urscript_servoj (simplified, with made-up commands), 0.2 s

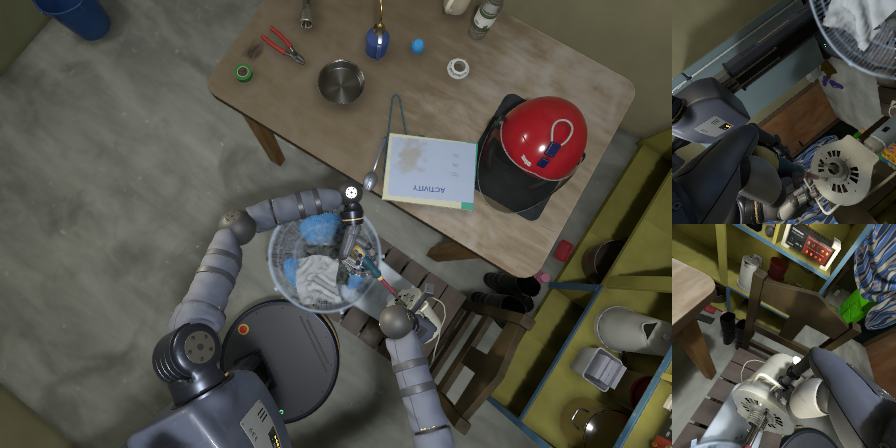R joints 98 -1 -112 81 -100 88 -27, 549 35 886, 9 22 -97, 40 -90 -17, 0, tips 17 46 122, 22 54 127, 5 47 122, -12 45 120, -28 51 110. L joints 38 46 -40 71 -47 98 -9, 494 201 880, 30 -94 -14, 95 27 16, 13, tips 25 -29 123, 23 -59 125, 6 -55 122, -10 -44 56, -22 -41 51. Torso joints 653. Camera 413 237 1897, 5 12 -99, 89 -45 -1
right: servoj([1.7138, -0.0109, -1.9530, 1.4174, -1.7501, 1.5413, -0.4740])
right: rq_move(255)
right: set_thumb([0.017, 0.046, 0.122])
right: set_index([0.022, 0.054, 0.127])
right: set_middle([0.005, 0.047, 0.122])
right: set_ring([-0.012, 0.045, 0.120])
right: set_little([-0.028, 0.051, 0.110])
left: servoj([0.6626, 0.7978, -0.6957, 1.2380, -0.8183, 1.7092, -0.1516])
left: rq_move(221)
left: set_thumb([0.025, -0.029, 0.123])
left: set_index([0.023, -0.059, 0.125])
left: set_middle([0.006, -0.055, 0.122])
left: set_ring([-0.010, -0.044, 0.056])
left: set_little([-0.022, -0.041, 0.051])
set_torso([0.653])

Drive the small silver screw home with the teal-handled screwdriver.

right: servoj([1.7062, -0.0249, -1.9500, 1.4042, -1.7481, 1.5328, -0.4752])
right: set_thumb([0.021, 0.080, 0.100])
right: set_index([0.018, 0.025, 0.112])
right: set_middle([0.005, 0.043, 0.119])
right: set_ring([-0.011, 0.044, 0.119])
right: set_little([-0.027, 0.047, 0.109])
left: servoj([0.6741, 0.7914, -0.7033, 1.2847, -0.8979, 1.6782, -0.2400])
left: rq_move(254)
left: set_thumb([0.019, -0.057, 0.113])
left: set_index([0.021, -0.045, 0.120])
left: set_middle([0.006, -0.047, 0.118])
left: set_ring([-0.010, -0.043, 0.056])
left: set_little([-0.021, -0.041, 0.052])
